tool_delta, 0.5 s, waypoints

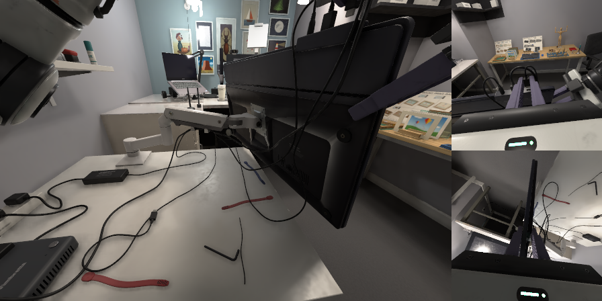R 247 49 269, -12 66 74, -93 18 -31, 24. L 195 -122 318, 89 34 30, 31 0 -95, 17. Base. Head 7 26. Camera 400, 0 44 90, 100 0 0

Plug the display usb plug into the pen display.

R500500499500500500476 L496502502502492507483 B500500500
